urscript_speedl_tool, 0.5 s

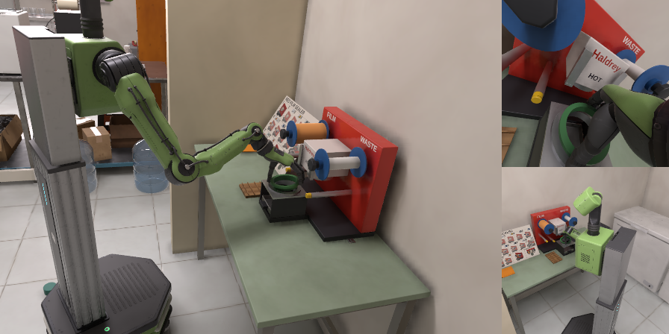R 178 638 1203, 19 98 0, 97 -19 -15, 96, tips 15 -14 122, 21 106 124, 4 106 125, -13 103 122. Base. Camera 775, 3 44 90, 100 -8 0

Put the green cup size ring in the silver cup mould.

speedl(in_tool([0.000, -0.001, 0.012, 0.17, 0.01, 0.30]), a=5)
rq_move(14)
set_thumb([0.000, 0.000, 0.000])
set_index([0.000, 0.000, 0.000])
set_middle([0.000, 0.000, 0.000])
set_ring([0.000, 0.000, 0.000])
set_base([0.000, 0.000, 0.000])
